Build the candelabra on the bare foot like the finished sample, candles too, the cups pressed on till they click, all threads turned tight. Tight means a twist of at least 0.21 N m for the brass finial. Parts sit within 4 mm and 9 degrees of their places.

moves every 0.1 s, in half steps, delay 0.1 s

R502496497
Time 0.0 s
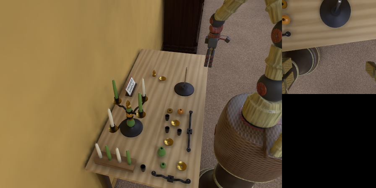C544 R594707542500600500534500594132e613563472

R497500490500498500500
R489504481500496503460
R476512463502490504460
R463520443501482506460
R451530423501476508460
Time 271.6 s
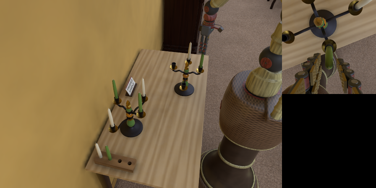C544 R587691556499600500556500583031e629551492

R501448498
R501452498
R501460498
R501470498
R501482498
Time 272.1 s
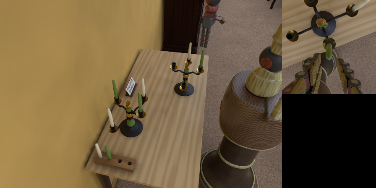C544 R587680556499600500556500583031e633549486

hold
hold
hold
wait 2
R504498495
hold
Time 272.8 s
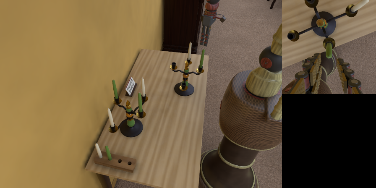C544 R587680556500600500556500583031e633548486

hold
hold
B500502500
B499509500
B498518500
B497528500
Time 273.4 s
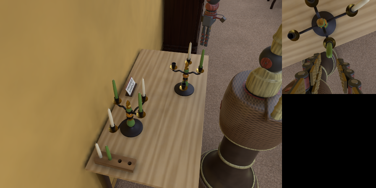C544 R586680555500600499556501583031e632548482

B497537500
B496546500
B495552500
B494557500
B494560499
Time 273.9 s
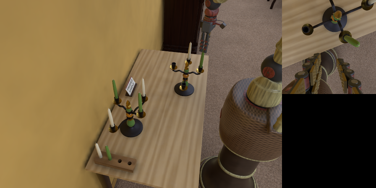C544 R581680532500600500556500583031e626548459

B495562499
B495561500
B494559500
B494556500
B495551500
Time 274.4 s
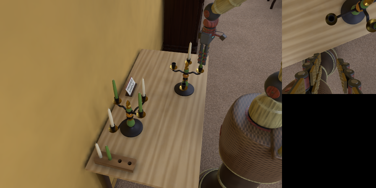C544 R573680502500600500556500583031e619548430

B496543500
B497535500
B498526500
B499517500
hold
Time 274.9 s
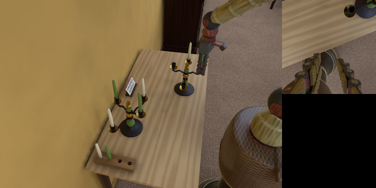C544 R568680483500600500556500583031e614549414

R503498502
hold
hold
hold
hold
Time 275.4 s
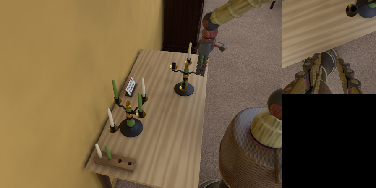C544 R568680484500600500556500583031e614548413

R490500490
R477504484500498500503
R454512471500496500500
R433520462500494500500
R416526452500492500500
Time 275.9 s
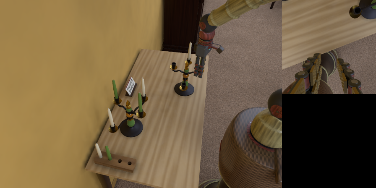C544 R559683478500600500554500584034e610549414

R408526445500490500500
R406526444500490503500
R405526446500492503500
R406528444499492502500
R405528446499490502500
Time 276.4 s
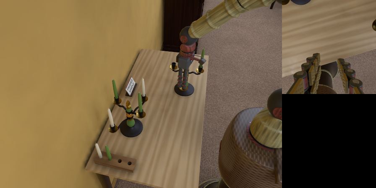C544 R537690466501600501548499588034e597553416

R407530447499490502500
R406528449499492504500
R405528446499492504500
R407528447499490502500
R407528447499490502500
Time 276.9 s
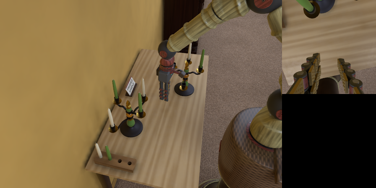C544 R513698452501600500541499591034e580560416

R406528449499492502500
R406528449500492503500
R406530449500490503500
R408534448498490503500
R410538450498492503500
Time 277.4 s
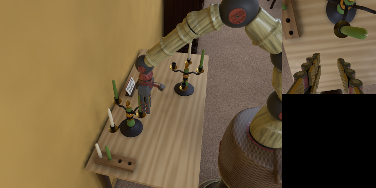C544 R488706438501600501533499594034e562570413

R410540452500492503500
R410542452500492503500
R412544454499492502500
R412546454499492502500
R412544454500490503500
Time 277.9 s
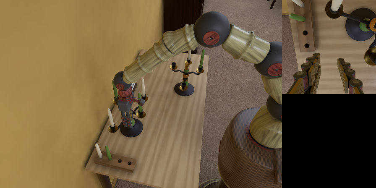C544 R464718424501600500527499596034e544586408

R412544454499490504500
R415540456499492504500
R423540459499494502500
R436532468500494503500
R451524474
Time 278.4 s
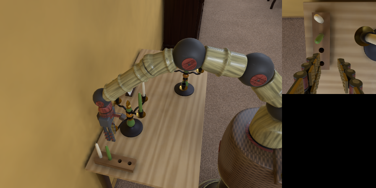C544 R441731411501600501519499598034e530605403

R470512484500496503500
R483504492
R496500499
R502498501499500502500
hold
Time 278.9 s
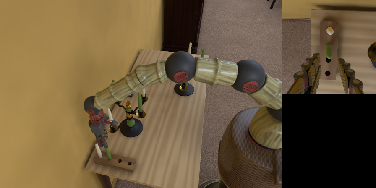C544 R436733409500600501517499598034e527610401

hold
hold
hold
R505496504
hold
hold
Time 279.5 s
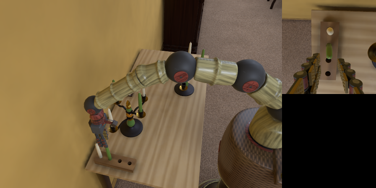C544 R436733409500600500517499598034e527610402

hold
R502502501
R502514501
R504534501
R504550501
R504562501
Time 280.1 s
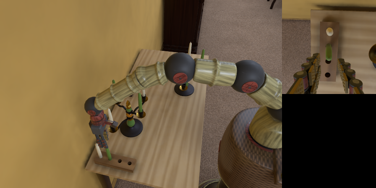C544 R436740409500600500517499598034e525614402

R504562501
R504556501
R504542501499500502478
R504524501
R504510501
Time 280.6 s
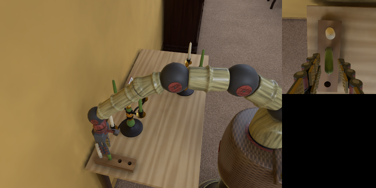C544 R436753409501600500517500598034e523623402

R502498501
hold
hold
hold
hold
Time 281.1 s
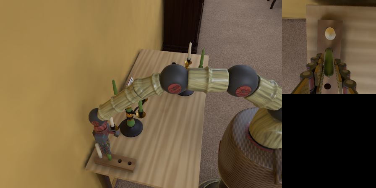C544 R436754409500600500517500598017e523624402

hold
R503484500
R504466501
R506438502
R512418504
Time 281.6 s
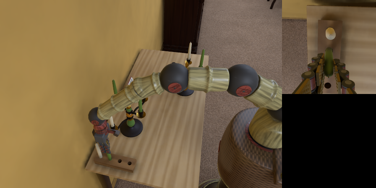C544 R436750409500600500517500598016e524619402

R530416511500502500500
R555426518500504500500
R582446529501506498500
R596458537500506497500
R606470543500508497500
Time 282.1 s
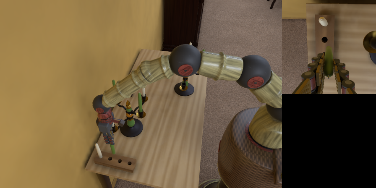C544 R448733414499600501520500598016e535598405

R607472546498508499500
R604470549500508497500
R603470550500506497500
R601470556501508498500
R601472559501508498500
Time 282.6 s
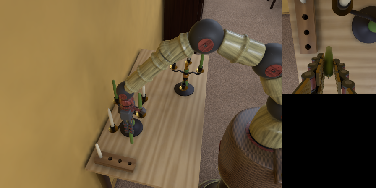C544 R477725428499600500528500596016e551582411

R597470564501508498500
R595472567500508497500
R588472572500508497500
R587474576501508498500
R585474580501508498500
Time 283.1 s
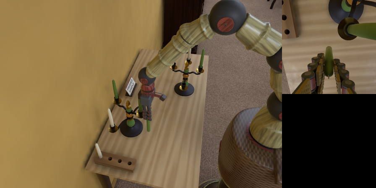C544 R498719443500600500534500594016e566572419

R581474584501508498500
R576472588501510498500
R571472591501510498500
R565474595501508498500
R562474599501508498500
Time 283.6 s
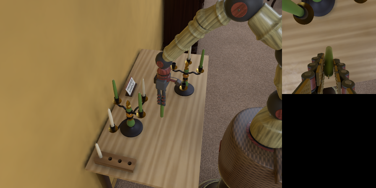C544 R517713466499600500541500591016e578567428

R556474603501508498500
R552474605501510498500
R547474605501508498500
R540472608503508500500
R534472608503508500500
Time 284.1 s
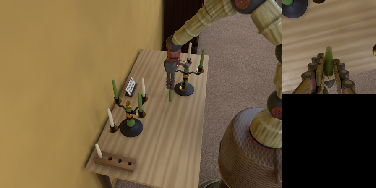C544 R530707492500600499548501588016e585567439

R532474609501508498500
R526474609501508498500
R523474610503508500500
R517472610503508500500
R513472610503508500500
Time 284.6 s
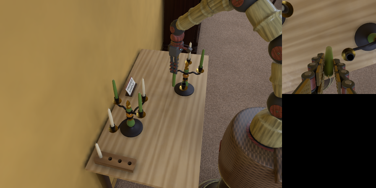C544 R537701524500600499555500584016e587573453

R509474609502508501500
R506474609502508501500
R503474606503508500500
R501474602503506500500
R499478586503506500500
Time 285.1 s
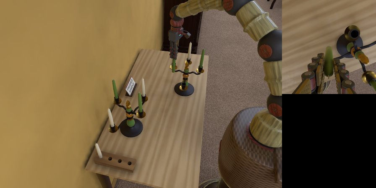C544 R537695550500600499560500580016e585586468

R498482567
R498486542
R498488522502502501500
R501492506
hold
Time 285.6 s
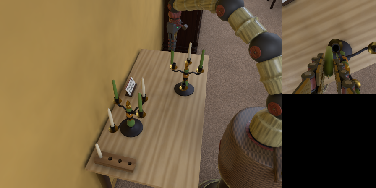C544 R536692564500600500562500578016e584593475

hold
hold
hold
hold
R502496494
R501496493
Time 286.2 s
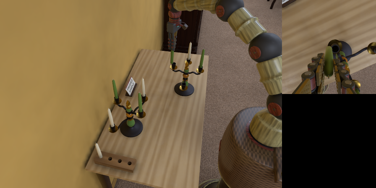C544 R536693564500600500562500578016e584593475

R501496493
hold
hold
R509496505
R517496511
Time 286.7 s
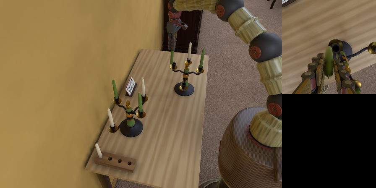C544 R536693564500600500562500578016e584593475

R522498514
R520502513
R514504508
R509504502
R504510498
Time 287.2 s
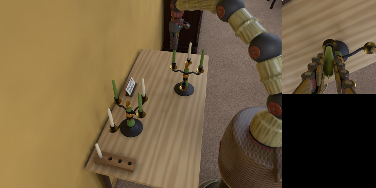C544 R540694568500600500562500578016e586595477

R504520495
R502528497
R502530497
R502524497
R501514496
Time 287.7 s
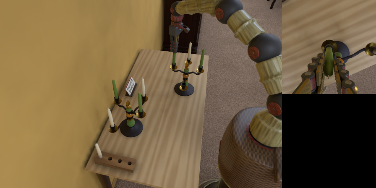C544 R540702568500600500562500578016e585598479

hold
hold
R501498496500500500515
R502498497
hold
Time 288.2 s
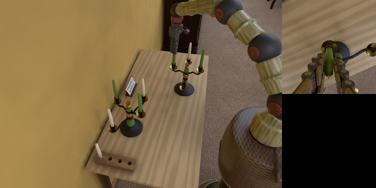C544 R540702568500600500562500578017e585598479

hold
hold
hold
R501492496
R501482496
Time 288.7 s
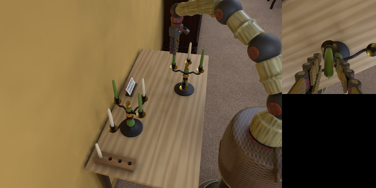C544 R540702568500600500562500578031e585598479

R502466497
R502436497
R501414496
R494402488
R484410475500498500503
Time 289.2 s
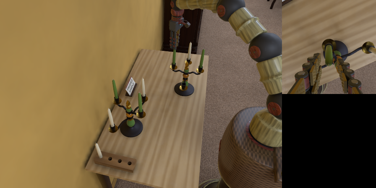C544 R540687568500600500562500578031e587592476

R467434454500496500500
R451462433500494500500
R437486415498492499500
R429496409500492500500
R429502406500492500500
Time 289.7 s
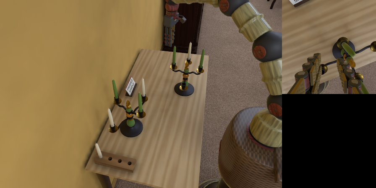C544 R527678551500600501558499582031e582582464

R430504407500492500500
R430502407497490500500
R430504407497490500500
R430502407499492502500
R429502406499492502500
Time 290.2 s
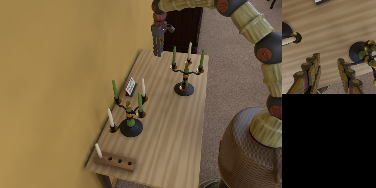C544 R507680525500600500551500586034e575577452

R430502404499492502500
R429502406500492500500
R430504407500492500500
R429504406499492502500
R430504407499492502500
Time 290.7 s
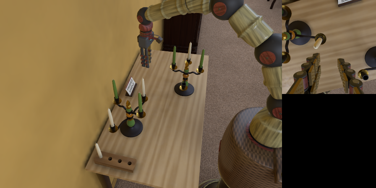C544 R490682503500600501545499589034e567575441

R430502407499490502500
R429502406499490502500
R429502406499492502500
R429504406500492500500
R430506407500492500500
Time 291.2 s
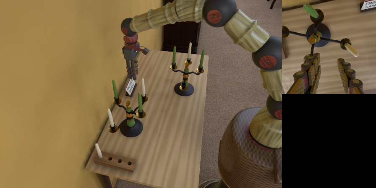C544 R470684476501600501537499593034e558577431

R430508407499492502500
R431506410499492502500
R432508408499492502500
R431508410499492502500
R431508410499492502500
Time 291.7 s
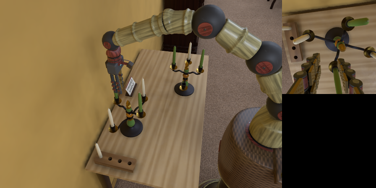C544 R451686452501600500530499595034e548583421

R431508410499490502500
R432508411499490502500
R434514412499492502500
R439526419499494502500
R446542427499494502500
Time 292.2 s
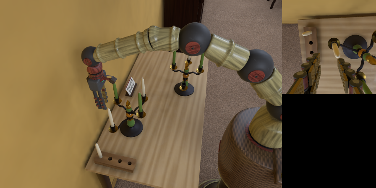C544 R435690431501600500524499597034e536594411

R456566443499494502500
R466586456499494502500
R476600466
R479604468500498503500
R482602471500498503500
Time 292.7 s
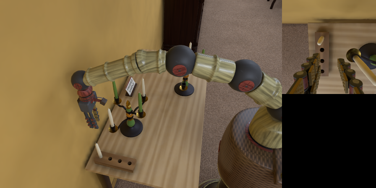C544 R426713419501600500520500598034e526611406

R483598474500496503500
R485582478
R488564483
R495538491
R501522496
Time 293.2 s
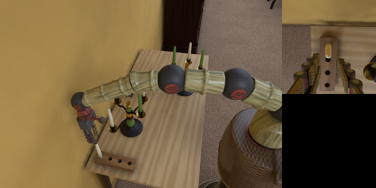C544 R421734413500600501518499598034e520627404

R503504500499498502500
hold
R504496501
hold
hold
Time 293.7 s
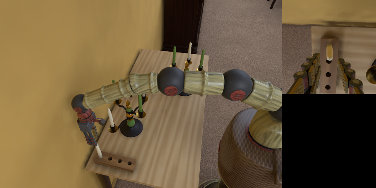C544 R421735412500600500517500598034e520628404

hold
R506496502
R509494505
hold
hold
hold
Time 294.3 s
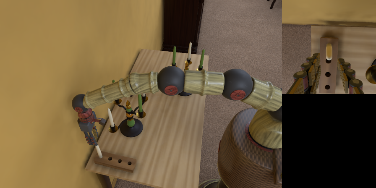C544 R421734413500600500517500598034e520627404

hold
R503504502
R503512502
R504530501
R503544500
